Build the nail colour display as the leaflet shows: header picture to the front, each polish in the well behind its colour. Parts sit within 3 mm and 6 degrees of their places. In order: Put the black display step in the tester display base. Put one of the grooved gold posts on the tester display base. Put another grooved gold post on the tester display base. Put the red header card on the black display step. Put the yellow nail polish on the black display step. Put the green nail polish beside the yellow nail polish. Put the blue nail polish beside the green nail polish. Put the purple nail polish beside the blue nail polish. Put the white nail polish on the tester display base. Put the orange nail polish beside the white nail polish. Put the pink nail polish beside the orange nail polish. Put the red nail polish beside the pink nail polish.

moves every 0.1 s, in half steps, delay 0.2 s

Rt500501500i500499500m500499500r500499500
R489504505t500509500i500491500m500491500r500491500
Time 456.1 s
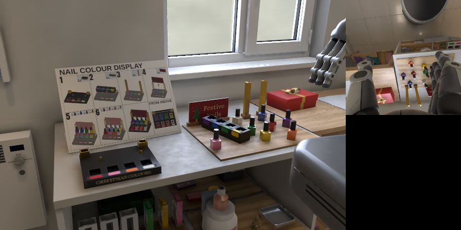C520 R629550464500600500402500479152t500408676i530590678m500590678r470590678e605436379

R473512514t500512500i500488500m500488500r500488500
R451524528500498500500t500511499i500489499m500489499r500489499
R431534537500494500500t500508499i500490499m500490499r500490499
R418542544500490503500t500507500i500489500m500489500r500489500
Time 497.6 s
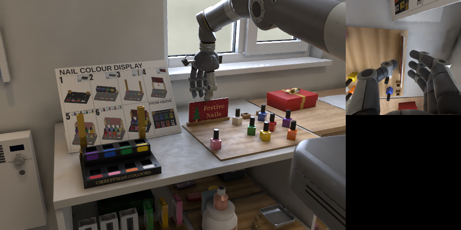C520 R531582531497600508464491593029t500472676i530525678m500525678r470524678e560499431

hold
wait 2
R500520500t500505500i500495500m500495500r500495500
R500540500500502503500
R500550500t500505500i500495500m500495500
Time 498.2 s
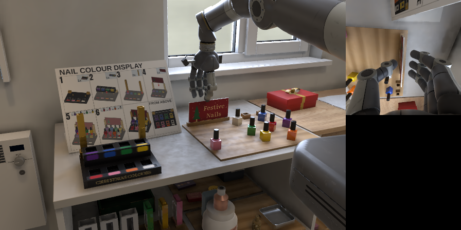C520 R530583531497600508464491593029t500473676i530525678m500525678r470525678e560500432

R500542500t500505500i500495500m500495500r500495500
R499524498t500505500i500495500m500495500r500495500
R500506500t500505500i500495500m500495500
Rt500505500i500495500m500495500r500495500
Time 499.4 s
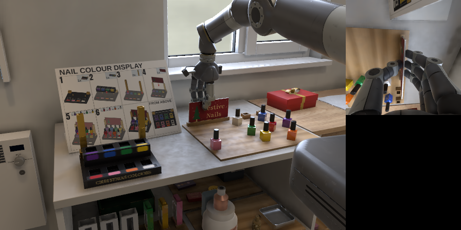C520 R530592531496600508465491593000t500487677i530510679m500510679r470510679e560503432

R500464500t500527485i500486494m500486493r500487494
R498448497i500486494m500485493r500486493
R493442493r500486494
R474438477
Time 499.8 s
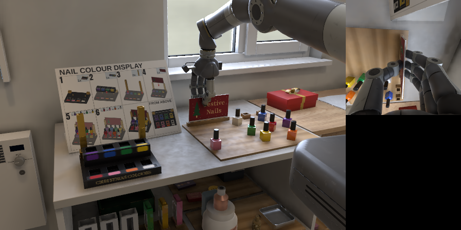C520 R530585531496600508465491593000t500489675i530509678m500509678r470509678e560499432

R454436459
R437444446
R430456439
R426462437
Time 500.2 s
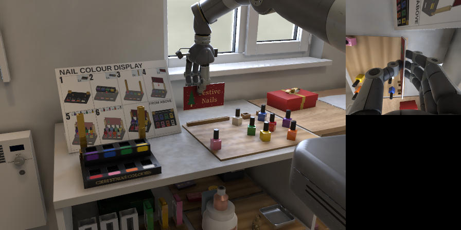C520 R521572523496600509465490593000t500489675i530509678m500509678r470509678e555487425

R425460436e459460453
R425462436
R423466437
R425468436
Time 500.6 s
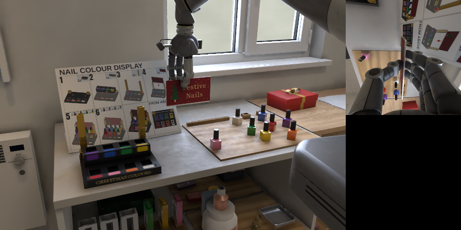C520 R504563509496600509465491593000t500489675i530509678m500509678r470509678e547477414

R425468436
R424470434
R422474435
R422476435
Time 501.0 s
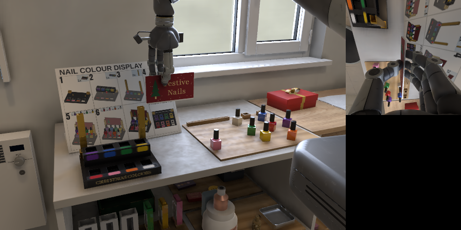C520 R487556494496600508465491593000t500489675i530509678m500509678r470509678e541472405

R421474434
R421476434
R422480435
R422482435
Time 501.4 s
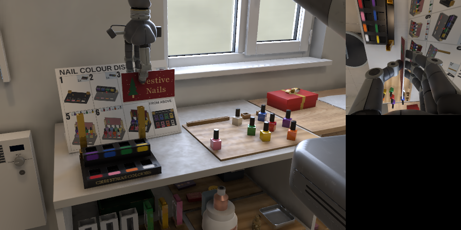C520 R470551480496600508465491593000t500489675i530509678m500509678r470509678e534471397

R424484434500502500500
R425484436
R432490443
R457506464
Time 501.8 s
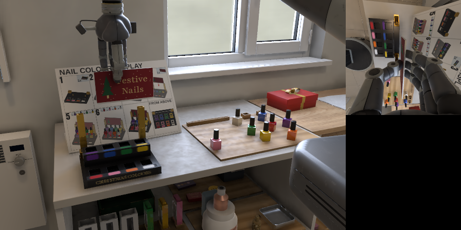C520 R452547465497600509466491594000t500489675i530509678m500509678r470509678e527474391

R480520485
R494516495
R499506498
hold
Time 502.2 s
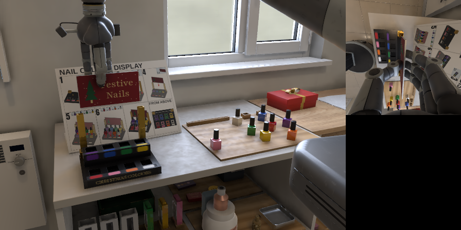C520 R446550460497600508466491594000t500489675i530509678m500509678r470509678e523477389

hold
hold
hold
hold
hold
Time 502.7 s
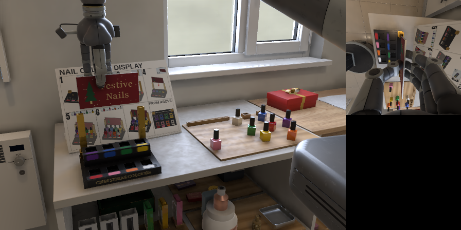C520 R446549460496600508466491594000t500489675i530509678m500509678r470509678e523477389

hold
R502504499503500500500
R503512498
R502514496503500500500
R502518499
R500522500
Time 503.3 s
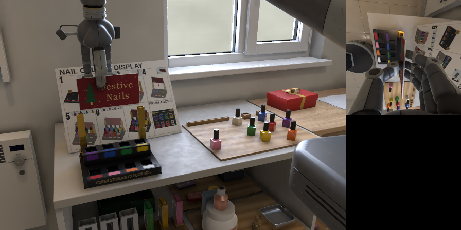C520 R446551459496599510466489593000t500489675i530509678m500509678r470509678e524475388

R500530500
R500538500
R502546499
R502548499
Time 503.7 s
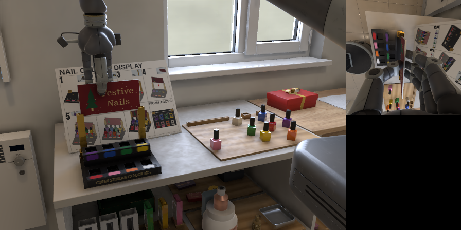C520 R446557459496599510466489593000t500489675i530509678m500509678r470509678e523476388

R500546500
R500536500
R501526502
R502514499
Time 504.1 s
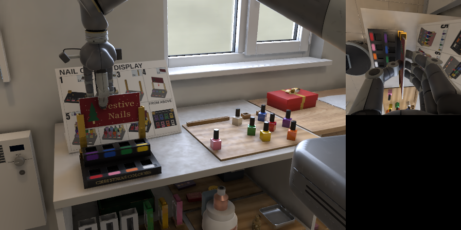C520 R446568459496599510466489593000t500489675i530509678m500509678r470509678e522478389

R500504500
hold
hold
Rt500520489i500493497r500492496
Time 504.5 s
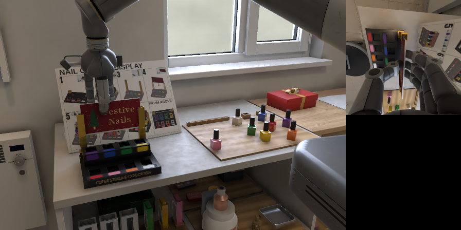C520 R446570459496599510466489593000t500489675i530509678m500509678r470509678e522479389

Rt500512496i500504502m500498500r500504502
Rt500481508i500535508m500526507r500534508
Rt500441508i500593495m500556507r500583500
Rt500421501i500600484m500567501r500602482
Rt500438497i500574478m500550497r500577477
Rt500462492i500533482m500536492r500540479
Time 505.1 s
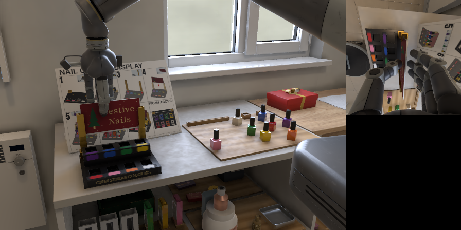C520 R446570459496599510466489593057t500462684i530564686m500543686r470560686e522479389

Rt500481494i500513491r500515489
Rt500489496i500512490r500511491
R503498500t500498497m500499498
R514494502t500509498m500489499
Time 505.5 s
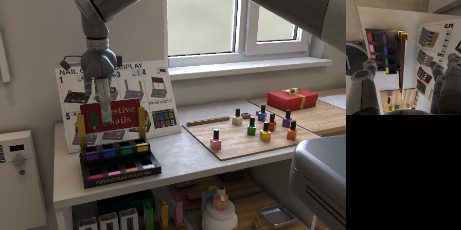C520 R446570459496599510466489593152t500412678i530618663m500588679r470618662e522479389

R529490506t500510499
R555496512500498500500t500511499m500489499
R580504519500494500500t500508500m500489500e537450496
R597510522498486501500t500508500m500488500
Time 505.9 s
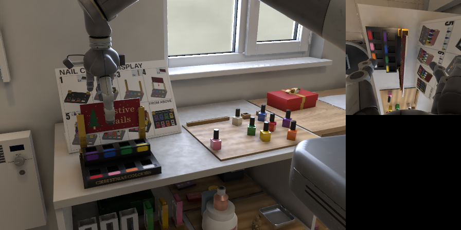C520 R451569460496599511466489593137t500419676i530625657m500579678r470624657e525473388

R601512521497478500500t500506500m500487500
R602512523498470497500t500506500m500488500
R599512523498464497500t500507499m500488500
R599512523496460498500t500508499m500488500
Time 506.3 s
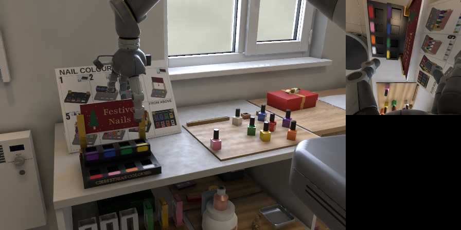C520 R472571465495599509453489588114t500427676i530625657m500565678r470624657e537462391

R601514524496458498500t500508499m500488500
R601514524498458497500t500509500m500488500
R599512523498458497500t500509500m500488500
R599512523498458497500t500510500m500488500
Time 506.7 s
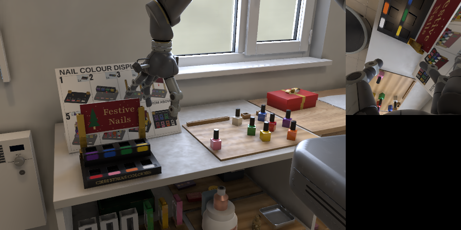C520 R494575470494600506428492569092t500435676i530625657m500551678r470625657e550457396

R601514524498458497500t500510500m500488500
R601512524498458497500t500510500m500488500
R599512523498458497500t500512500m500488500
R601514521499458496500t500512500m500489500
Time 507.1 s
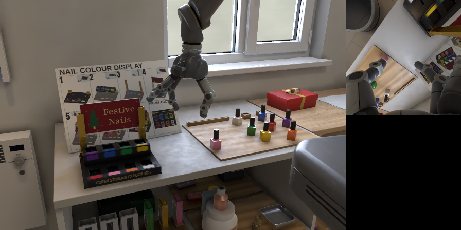C520 R517577475494600502409494541068t500445676i530625657m500537678r470625657e562454402

R601514524499458496500t500512500m500495500
R599512523499458496500t500512500m500496500e542500517
R599512523499458496500t500512500e542502517
R599512523500458497500t500512500e546504516
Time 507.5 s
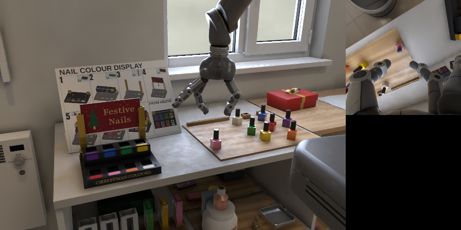C520 R539580481497600500400497509045t500458676i530625657m500526678r470625657e573454406

R599514523500460497500t500502500i500499501m500496499
R599514523500466497500t500509497i500495504m500483494r500496504
R598514521500472497500t500505500i500500501m500501500r500501500
R594514522500482497500t500509498i500498502m500491497r500497503
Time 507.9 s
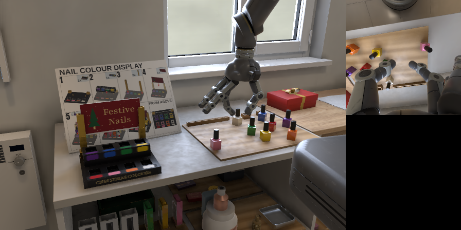C520 R561583486498600500403498477032t500468676i530625657m500523678r470625657e584455410

R583514520500490497500t500500501i500503498m500509503r500501499
R553522512t500500501m500506502r500501499
R521528505
R504520502
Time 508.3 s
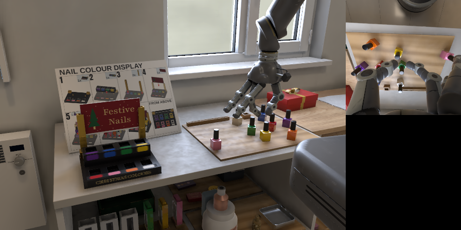C520 R581587490500600500406500465021t500474675i530624658m500518676r470623659e592457413

hold
hold
hold
hold
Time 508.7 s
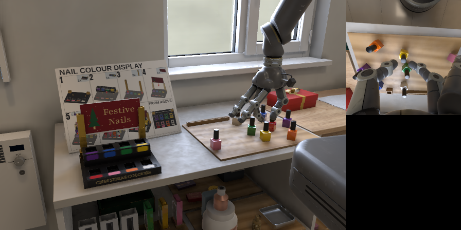C520 R582590491500600500406500465028t500473676i530625657m500524678r470623659e592459414

hold
R500512497t500505500m500495500
R500524497
R499528498t500505500m500495500
R499524498t500505500m500495500
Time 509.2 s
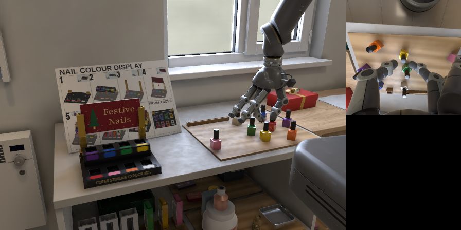C520 R582592490500600500406500465024t500475676i530625657m500522678r470623659e592460415

R499514498t500505500m500495500
Rt500505500m500495500
Rt500504499i500499501m500493498
Rt500514494i500496503m500478490r500499501
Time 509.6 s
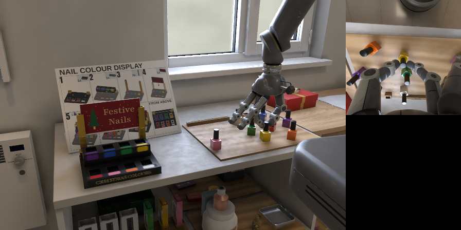C520 R582596490500600500406500465014t500480676i530625657m500517678r470623659e592461417

Rt500523489i500493506m500464480r500495504
R500496500t500526486i500492507m500460476r500491507
R500478500t500527487i500492506m500460476r500491507
R497456500i500492506r500492506
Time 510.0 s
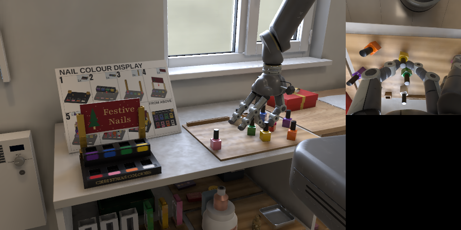C520 R582596490500600500406500465010t500482675i530620661m500515678r470620661e592461417

R481432494t500525488i500492506r500492505
R459422487500498500500i500492505r500492505
R429438479500496500500i500492505r500493504
R407460473498496501500i500496503r500492504
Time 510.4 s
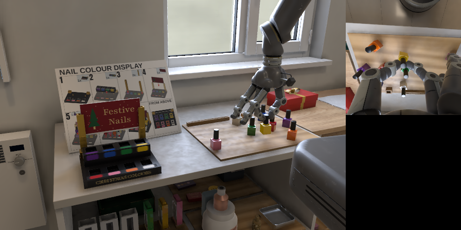C520 R579585489500600500406500465010t500482675i530612668m500516678r470609669e590454410

R396472471498494501500i500495503r500493504
R396478471498492501500i500496502r500493503
R398482470498492501500i500501499r500494503
R396484471498492501500
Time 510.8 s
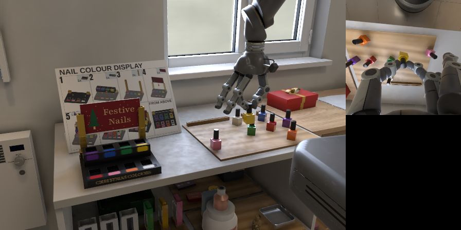C520 R558576483499600500408499461010t500482675i530604673m500516678r470601674e582451405

R396486471500490503500
R396488471500490503500e456502490
R395492469498492501500e453506492
R392494469498492501500
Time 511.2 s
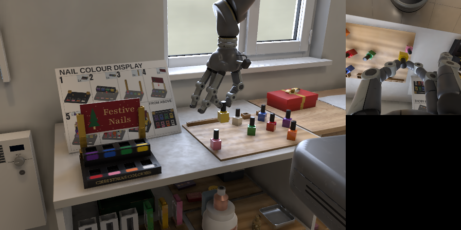C520 R535573476498600499411498455010t500482675i530602674m500516678r470596676e574451402

R396496471500490503500
R398496470500490503500
R396500468501492502500
R393502470501492502500
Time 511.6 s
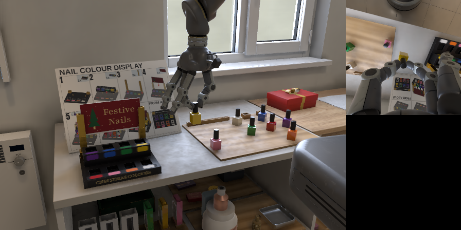C520 R512571470498600498414497449010t500482675i530603674m500516678r470596676e564454402

R395504469498492501500
R398506470498494501500
R404514472501496502500
R415522477501496502500
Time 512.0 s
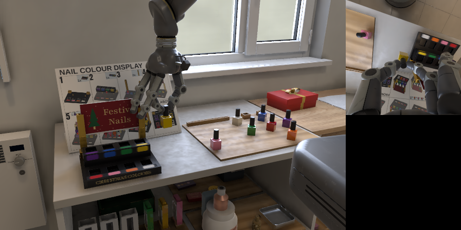C520 R488572463497600498417497444010t500482675i530603674m500516678r470596676e552460403

R448532485
R482536496
R500522500
hold
